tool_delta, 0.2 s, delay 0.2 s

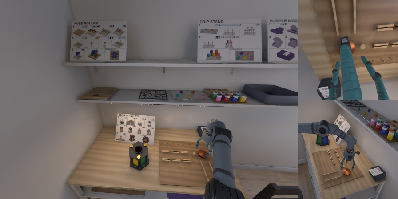R 495 828 589, -1 100 -1, -82 -2 -57, 98. Base. Camera 915, 0 47 89, 100 0 0

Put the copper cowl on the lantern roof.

R504493501501500501500
